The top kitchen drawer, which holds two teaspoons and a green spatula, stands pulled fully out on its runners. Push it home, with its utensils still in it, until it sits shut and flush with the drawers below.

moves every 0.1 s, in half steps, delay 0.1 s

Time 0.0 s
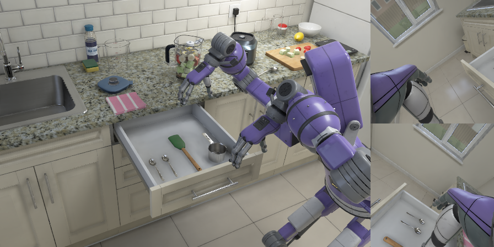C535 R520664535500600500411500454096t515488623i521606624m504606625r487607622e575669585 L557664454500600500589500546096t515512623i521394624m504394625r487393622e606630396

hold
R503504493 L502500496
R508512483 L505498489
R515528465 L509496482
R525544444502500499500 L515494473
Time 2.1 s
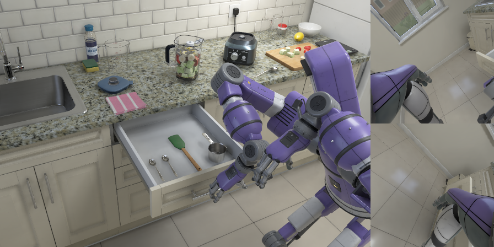C535 R551725470516593533408526471096t515488623i521606624m504606625r487607622e545640529 L570659430500600500589500546096t515512623i521394624m504394625r487393622e623634376

R496562508e475578505
R494540509500500500500e487552509
R496522508e493526512
hold
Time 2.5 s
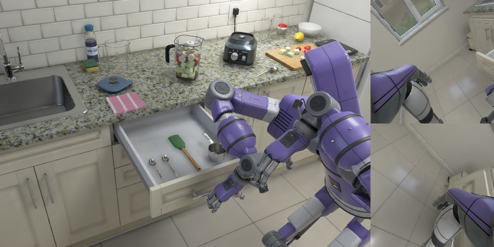C535 R550737472517593534408527471096t515488623i521606624m504606625r487607622e539657528 L570659430500600500589500546096t515512623i521394624m504394625r487393622e623634376

hold
hold
R500500500
R496500508
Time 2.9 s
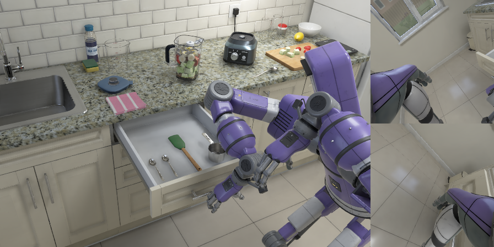C535 R550737472517593534408527471096t515488623i521606624m504606625r487607622e539657528 L570659430500600500589500546096t515512623i521394624m504394625r487393622e623634376

R492500517
R483500531
R474500547501500502500
R464502565501502504500
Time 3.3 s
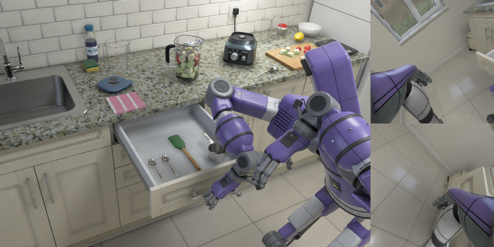C535 R547737478516593534408527470096t515488623i521606624m504606625r491605622e541657536 L570659430500600500589500546096t515512623i521394624m504394625r487393622e623634376

R454504585502504506500r497502500e529518599
R449506592501506509500e537524601
R449508595503506512500r496502499e544526601
R448510594506506515500r496502499e548532593
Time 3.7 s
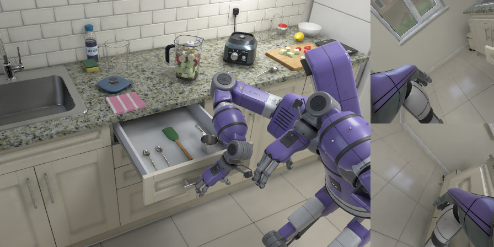C535 R539738494512593534407522472096t515488623i521606624m504606625r491606622e546660552 L570659430500600500589500546096t515512623i521394624m504394625r487393622e623634376

R446510595505506518500r495502499
R444512596505508518500
R445512593506508520500r494503499
R445512593506508523500r494503499
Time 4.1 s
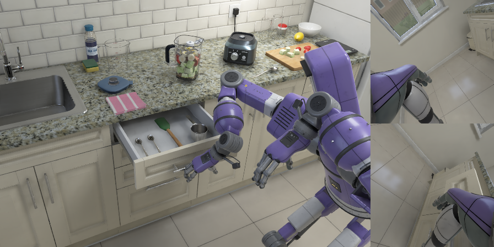C535 R526741516500592538403510476096t515488623i521606624m504606625r488606622e561670575 L570659430500600500589500546096t515512623i521394624m504394625r487393622e623634376

R445512593506508523500
R443510594506508523500r495504499
R441510595506508523500e565538543
R441510595505508521500e561532533
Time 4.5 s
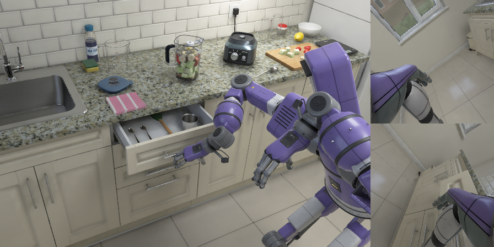C535 R514743536488590542402496481096t515488623i521606624m504606625r487606622e576679586 L570659430500600500589500546096t515512623i521394624m504394625r487393622e623634376

R443508594503508519500e554526526
R441506595505506518500
R443504597504506517500r497504499
R445502593502504513500
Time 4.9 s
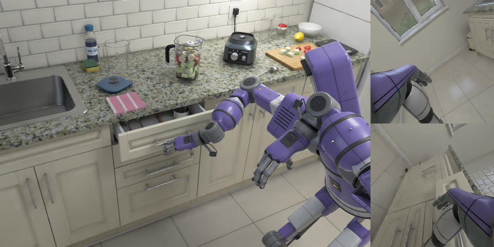C535 R502745556479586546402485484096t515488623i521606624m504606625r487606622e586684590 L570659430500600500589500546096t515512623i521394624m504394625r487393622e623634376

R449500588501504509500r498504499
R457498575500502507500
R463498564e507498503
R472498548
